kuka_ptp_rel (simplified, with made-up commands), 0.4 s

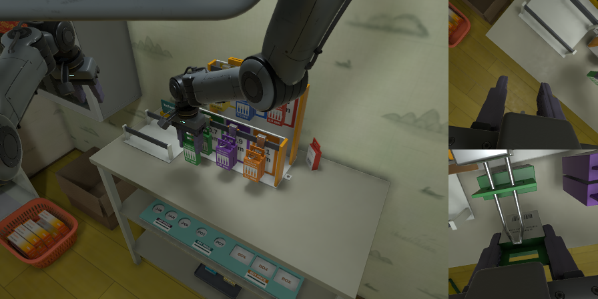R joints 11 -8 -36 55 -2 -69 71, 389 16 130, -1 0 -100, -53 -85 0, 51. L joints -22 -4 11 121 -23 -78 12, 366 271 322, 34 0 -94, 0 -100 0, 40. Torso joints 737. Base. Camera -356 -109 753, 76 2 -65, 2 -100 -1

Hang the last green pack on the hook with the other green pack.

R: PTP_REL {A1 0.56, A2 -0.44, A3 0.07, A4 -1.17, A5 0.09, A6 0.49, A7 -0.07}
R: GRIP(49.3)
L: PTP_REL {A1 0.06, A2 -0.06, A3 0.10, A4 -0.01, A5 -0.06, A6 -0.03, A7 -0.07}
